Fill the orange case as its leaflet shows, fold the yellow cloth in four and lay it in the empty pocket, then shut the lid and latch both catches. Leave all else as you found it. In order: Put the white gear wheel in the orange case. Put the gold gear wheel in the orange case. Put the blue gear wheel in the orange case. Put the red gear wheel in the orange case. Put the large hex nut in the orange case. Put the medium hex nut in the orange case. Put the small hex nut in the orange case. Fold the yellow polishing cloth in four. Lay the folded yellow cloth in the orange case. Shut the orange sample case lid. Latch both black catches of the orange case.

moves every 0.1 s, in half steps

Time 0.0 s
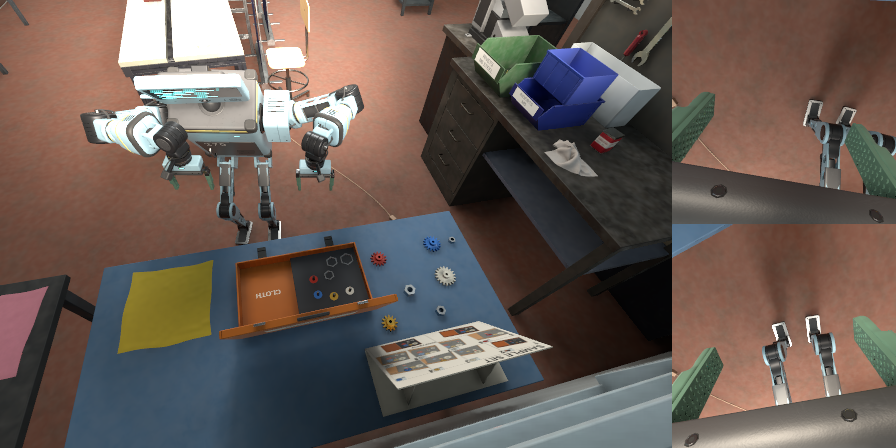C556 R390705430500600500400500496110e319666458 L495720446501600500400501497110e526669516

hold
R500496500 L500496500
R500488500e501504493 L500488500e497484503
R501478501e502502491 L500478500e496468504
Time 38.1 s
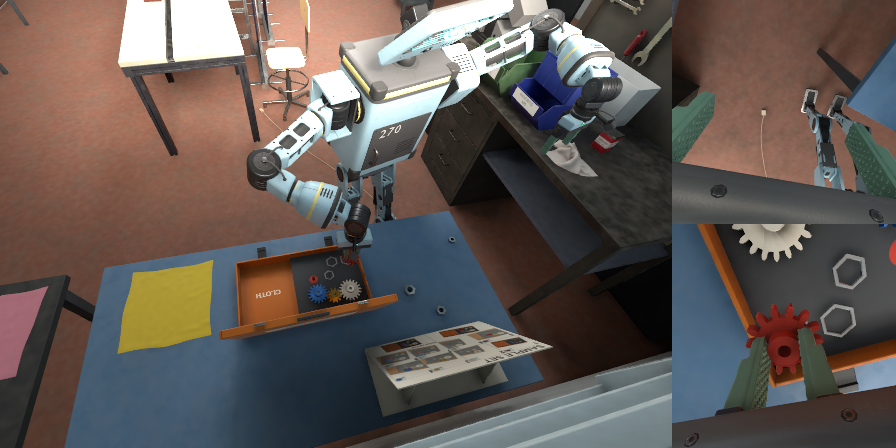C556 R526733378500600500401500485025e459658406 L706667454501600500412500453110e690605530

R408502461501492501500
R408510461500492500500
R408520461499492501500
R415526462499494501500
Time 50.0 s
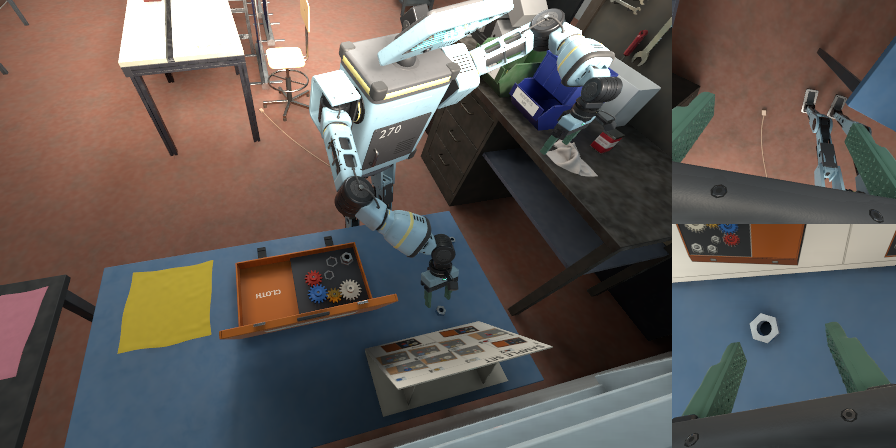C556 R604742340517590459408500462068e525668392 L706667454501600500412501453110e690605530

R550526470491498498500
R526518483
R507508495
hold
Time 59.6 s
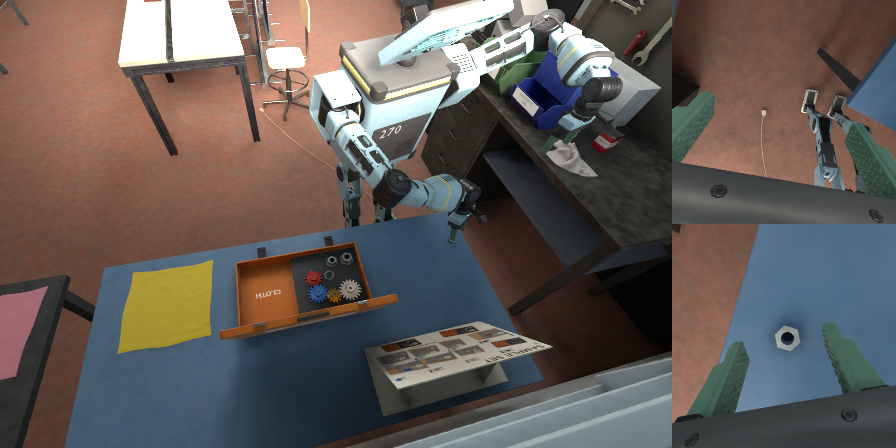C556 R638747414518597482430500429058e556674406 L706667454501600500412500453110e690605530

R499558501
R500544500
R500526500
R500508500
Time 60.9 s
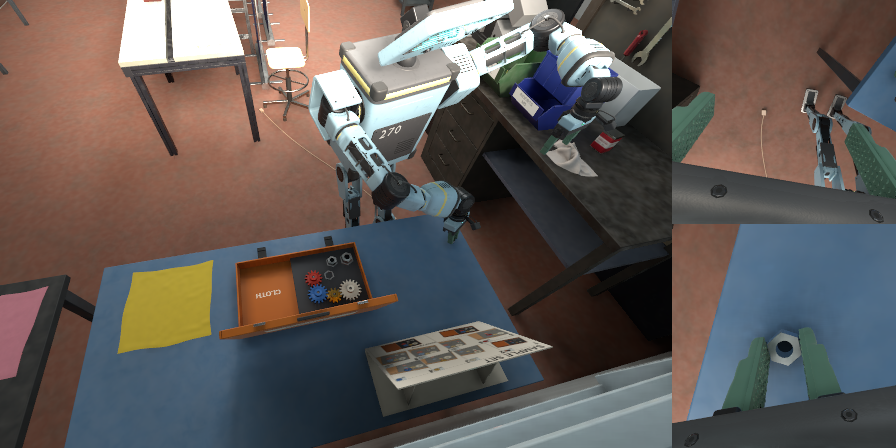C556 R637755414518597482430500429027e556678407 L706668454501600500412500453110e690605530

R454434485501504499500
R424446476500508500500
R410452471500508500500
R405456470500508500500
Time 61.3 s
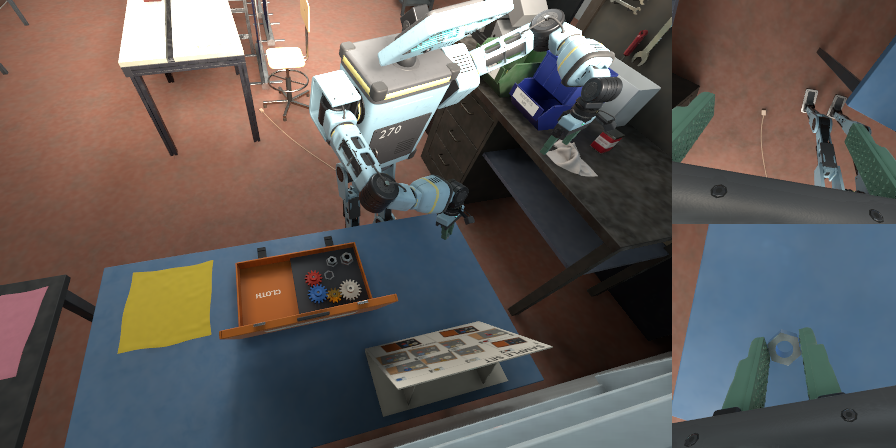C556 R623742409518596481427500432027e542670397 L706667454501600500412500453110e690605530

R404466468501510501500
R404472468501512501500
R401476466500514500500
R400482464500516500500
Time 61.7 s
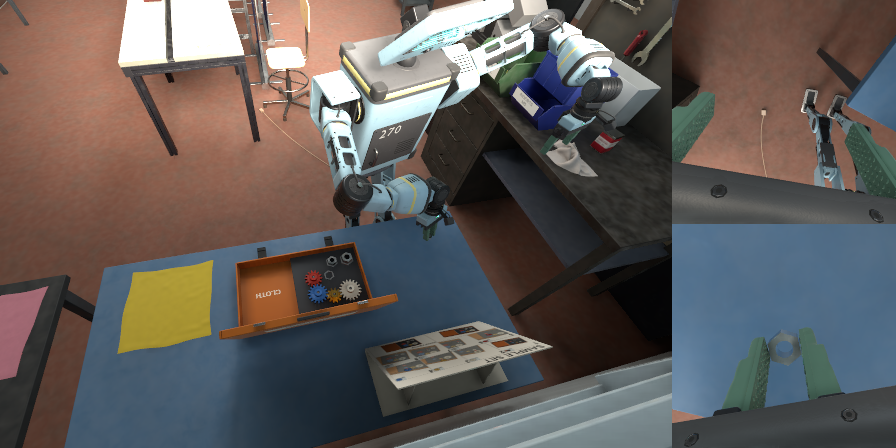C556 R602735402517596479421500439027e521664390 L706667454501600500412500453110e690605530

R398486466501518501500
R398488466500518503500
R400490464500516503500
R400492464500516500500
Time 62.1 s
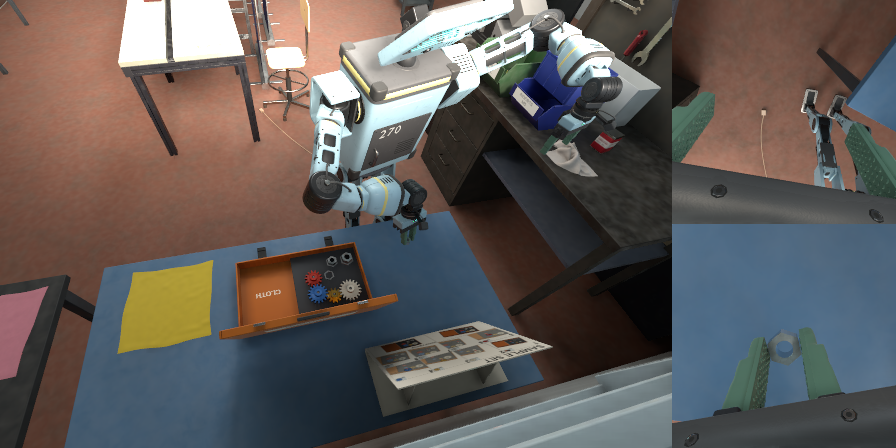C556 R579732395513597478414500449027e499661390 L706667454501600500412500453110e690605530

R398494466500518500500
R398496466500518500500
R400498464500516500500
R400504464501516501500
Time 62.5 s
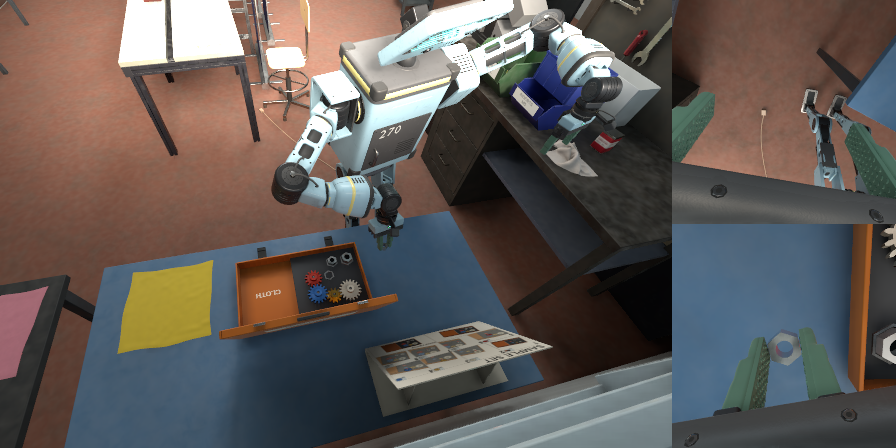C556 R557731387511596476408501461027e476659396 L706667454501600500412500453110e690605530

R401508463500514503500e417486543
R399512461499514501500e421488547
R402518461500512500500e427492550
R404526463500510500500
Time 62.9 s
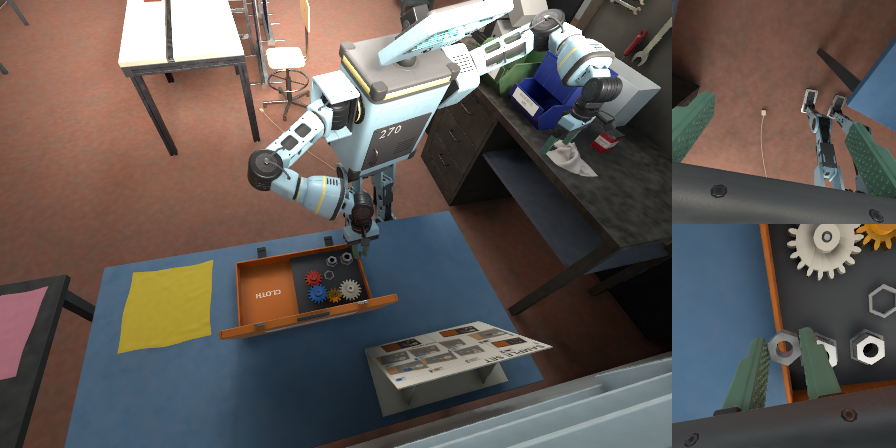C556 R534734379507597476404500471027e458657407 L706668454501600500412500453110e691605530

R406526460500510500500
R409532462500508500500
R422532466500506500500
R440526474499504501500
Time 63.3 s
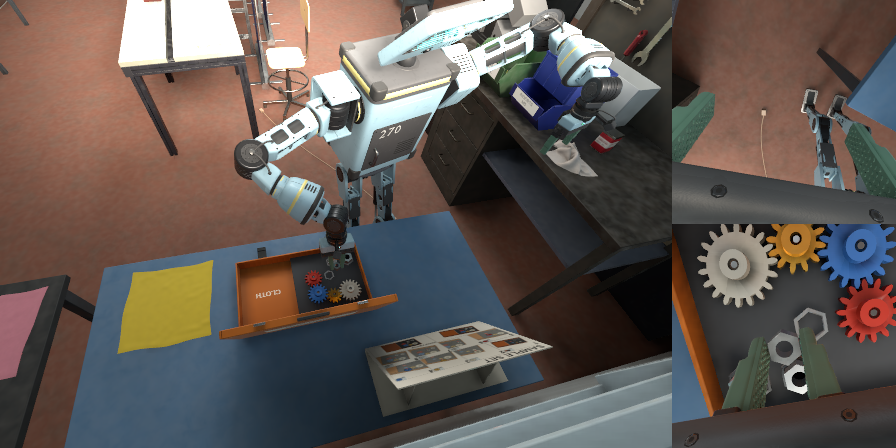C556 R515741371507597475403501477027e448657416 L705667454501600500412500453110e690605530

R467514486
hold
hold
hold
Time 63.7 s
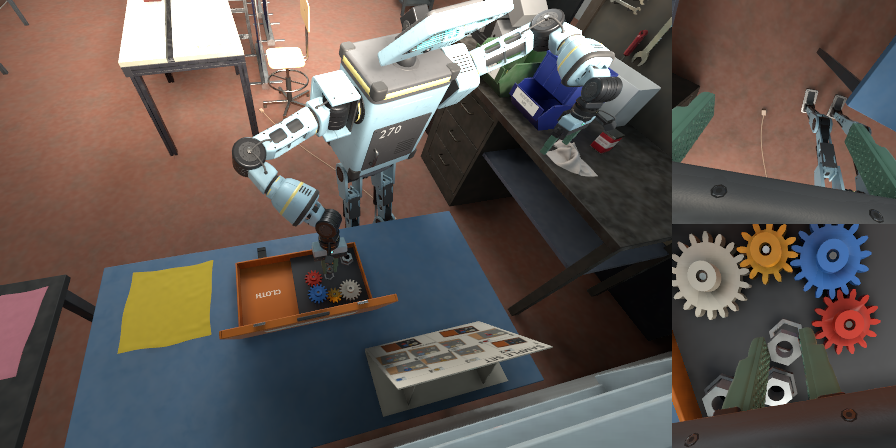C556 R511743369506597474403500477027e447657418 L706667454501600500412500453110e690605530

R501516501
R500530503
R499532501
R500526500
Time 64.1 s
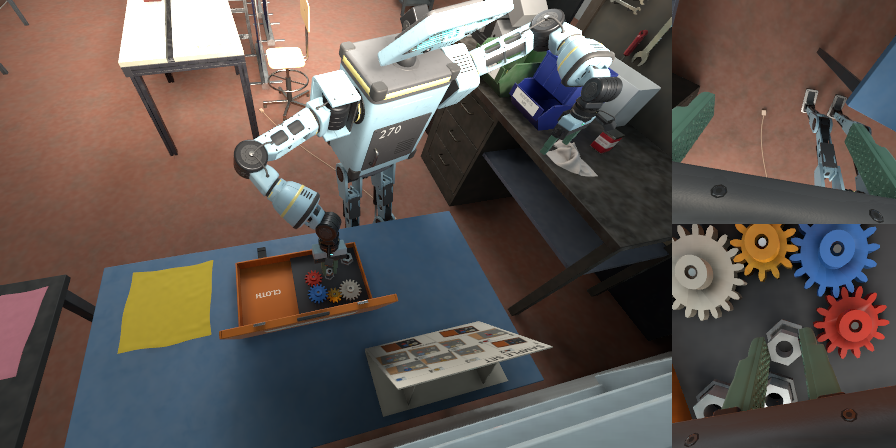C556 R511748369506597475403500478027e448658417 L706667454501600500412501453110e690605530

R500524500
R500518500
R501510501
hold
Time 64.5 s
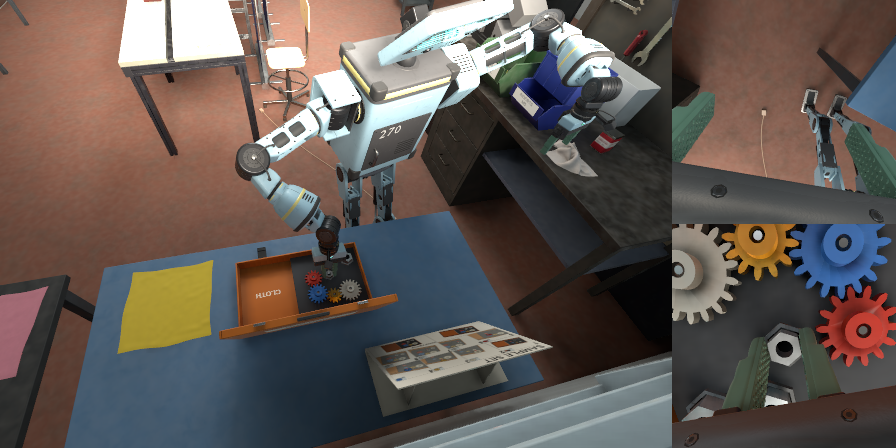C556 R511751369506596474403500478027e449660415 L705667454501600500412501453110e690605530

R501502501
hold
R501502501501500499510
R501500501501500499504
hold
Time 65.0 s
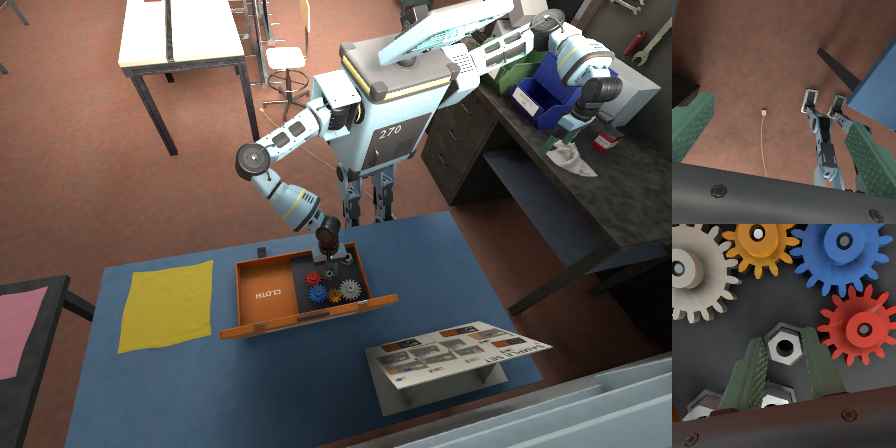C556 R511751369506597475403500478031e449660416 L706668454501600500412501453110e690605530

R500498500
hold
hold
hold
R503466500
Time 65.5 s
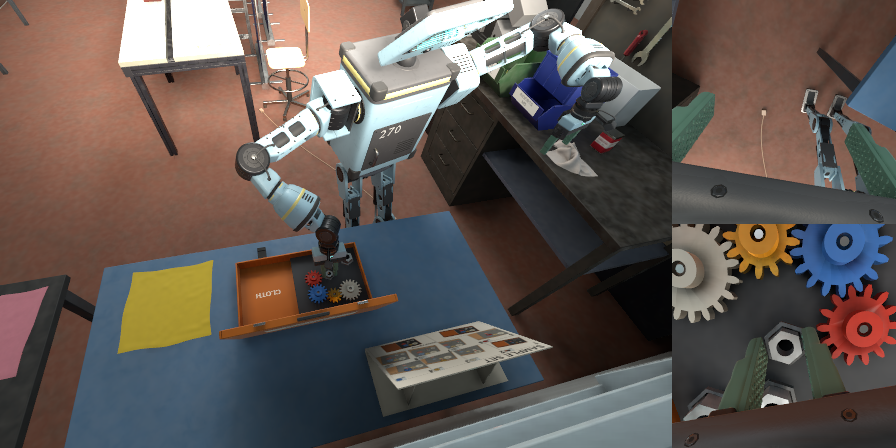C556 R511751369506597475403500478031e449659416 L706667454501600500412501453110e690605530

R511436500501498501500
R547442500501490501500
R585466500504482504503e548496451
R599482499506474505500e567498439
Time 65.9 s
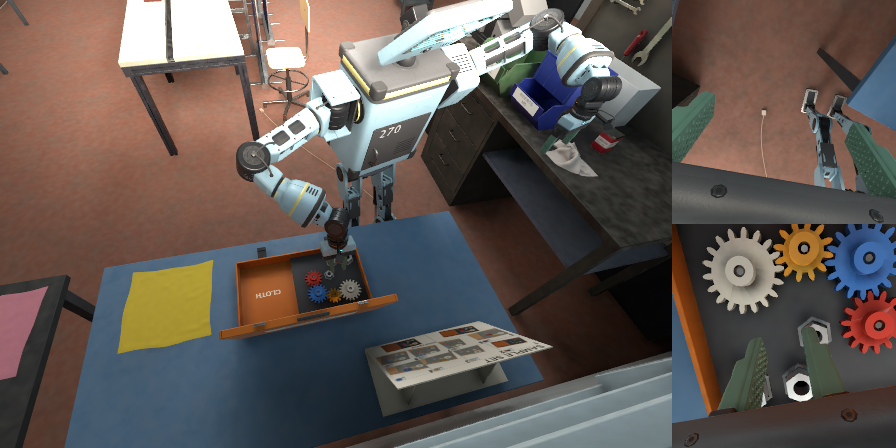C556 R521740369507597477404499470031e452658412 L705667455501600500412501453110e690605530

R591492499507468507506
R575496504507464507500
R561498505507464507503
R551496504507464507500
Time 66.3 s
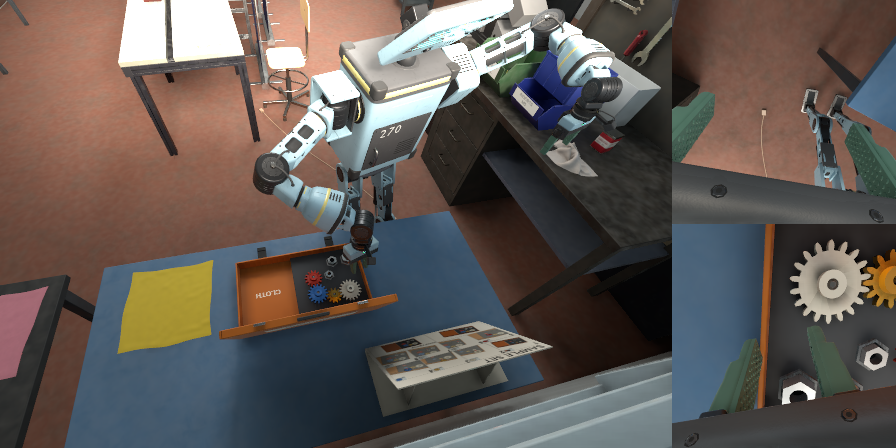C556 R538739370506598484415497447040e466658402 L706667454501600500412501453110e690604530

R548496504507462507504
R545496504507464507500
R544498503507464507503
R547496502507464507500
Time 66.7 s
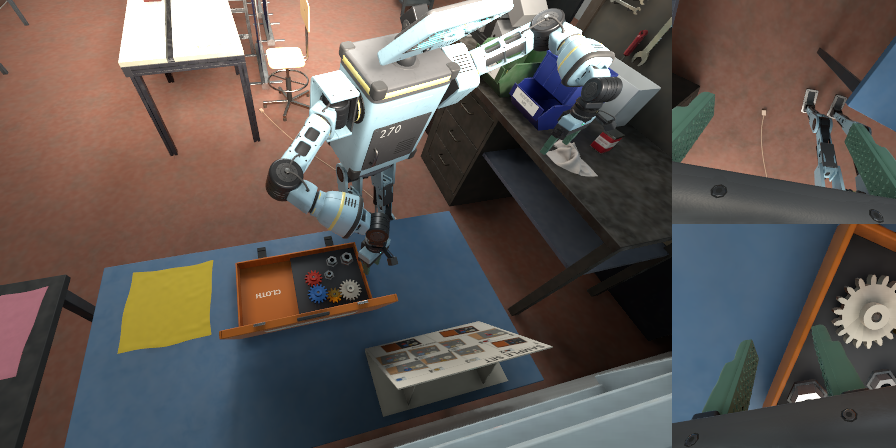C556 R548738370505599491434497425047e476658396 L706667454501600500412501453110e690604530

R551496504507464507503
R560496503507464507500
R565494500507464507500e570496477
R569492499507470504500e573494480
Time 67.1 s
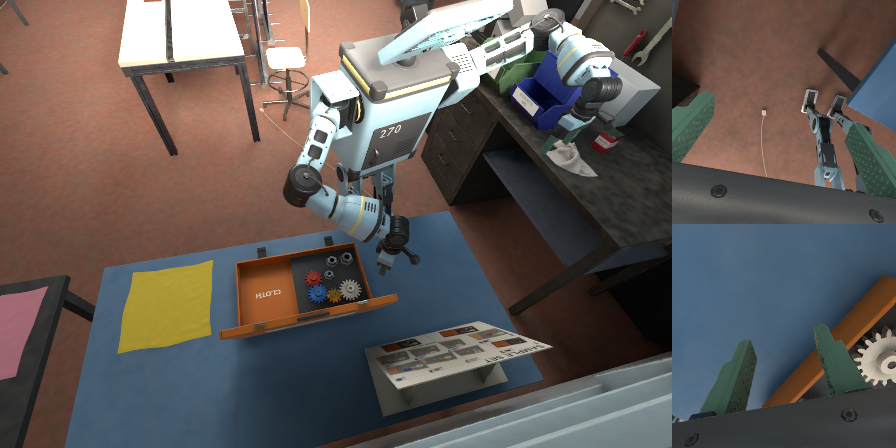C556 R561737371501600498458499409050e489658391 L706667454501600500412501453110e690604530

R564494499504478504500
R540494498501488501500
hold
hold
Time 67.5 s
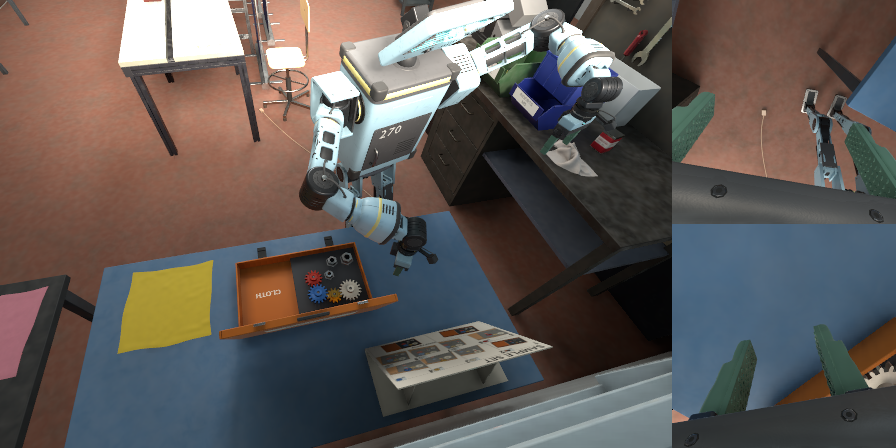C556 R570736371500600500468500405050e499658389 L706667454501600500412500453110e690605530

hold
R500500500
hold
hold
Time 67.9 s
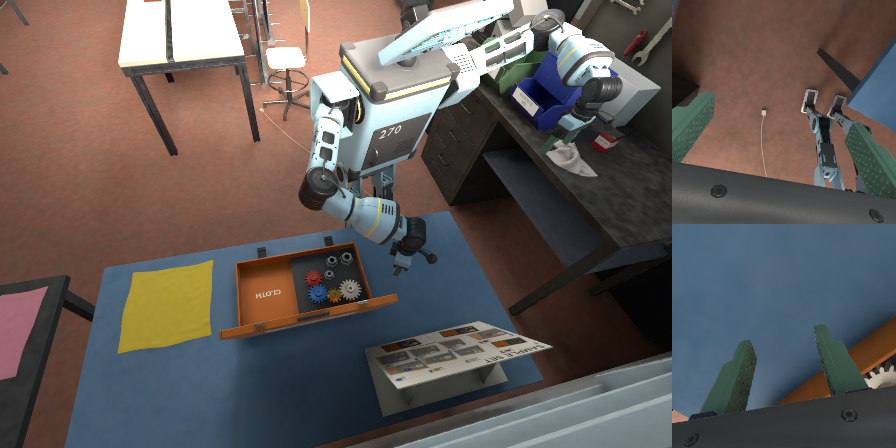C556 R570736371500600500468500405050e499658390 L706667454501600500412500453110e690605530

B500498500
B500496499
B499495499
B499493499
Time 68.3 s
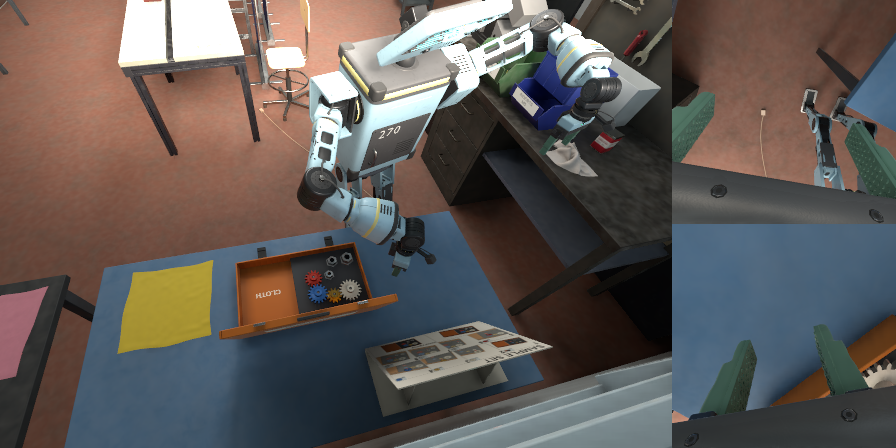C556 R569736370500600500467500405050e497658389 L704667453501600500412500453110e689605529

B499491499
B499490498
B499489497
B499487497
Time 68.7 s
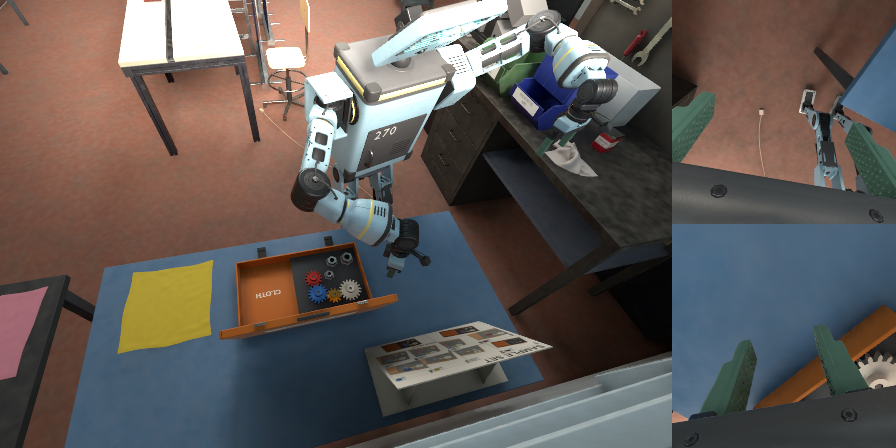C556 R564736368500600500467500406050e492658388 L700667451501600500411500454110e685605527

B499485497
B499483497
B499481497
B498480497
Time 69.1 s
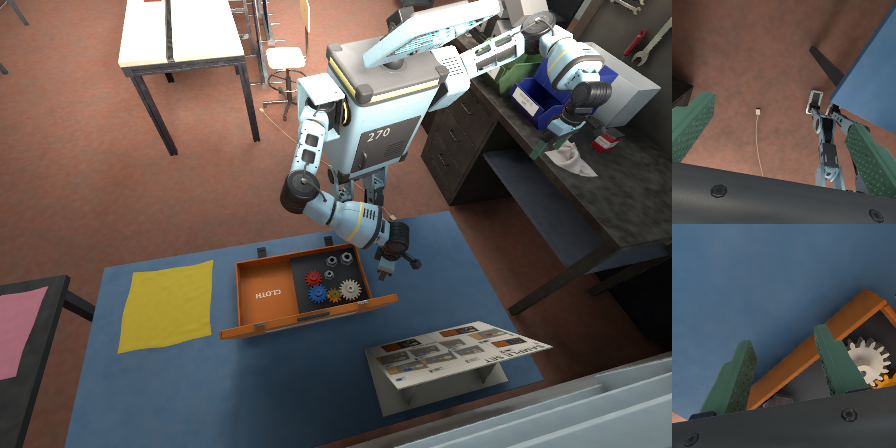C556 R556736365500600500466500406050e485658385 L693667447501600500411500455110e679605523

B498479496
B498477496
B498475495
B498474495
